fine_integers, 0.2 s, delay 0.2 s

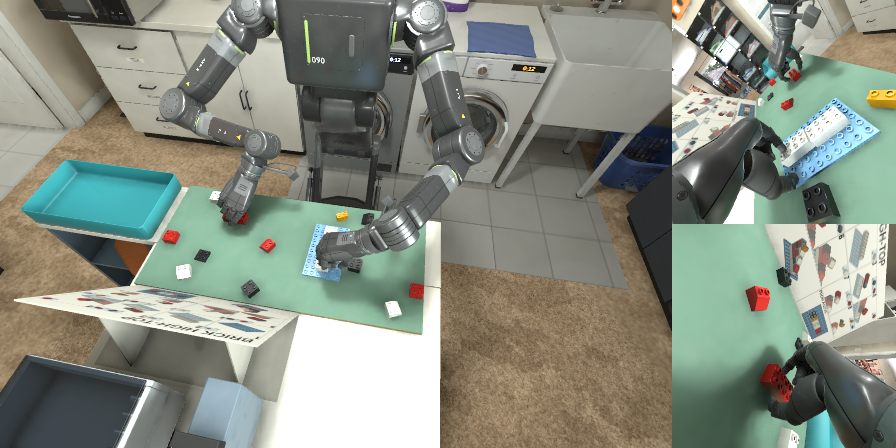R 421 -221 31, -1 -49 -87, 100 -3 0, 27, tips 15 18 125, 15 76 126, 6 43 74, -10 40 66, -22 39 60. L 533 77 49, 11 -19 -98, 4 98 -18, 21, tips 15 -22 124, 14 -72 125, 7 -44 73, -10 -40 65, -22 -39 59. Base. Camera 930 170 781, -57 -11 -81, -18 98 -1
42131,-22060,3129,19711,19079,-5089,2702,1470,1758,12466,1543,7590,12570,609,4330,7415,-992,4031,6629,-2165,3929,5994,53337,7699,4861,388,30145,-2824,2095,1477,-2185,12440,1442,-7182,12484,660,-4378,7315,-991,-3999,6528,-2160,-3937,5933,0,0,0

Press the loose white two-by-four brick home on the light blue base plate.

42444,-22076,2994,19717,19094,-5107,2699,1482,1763,12498,1533,7604,12571,609,4333,7429,-995,4032,6548,-2145,3931,6006,53021,7896,5617,375,30269,-2454,2131,1490,-2126,12441,1477,-7138,12541,654,-4397,7335,-994,-4007,6554,-2095,-3965,5845,5,-2,-1
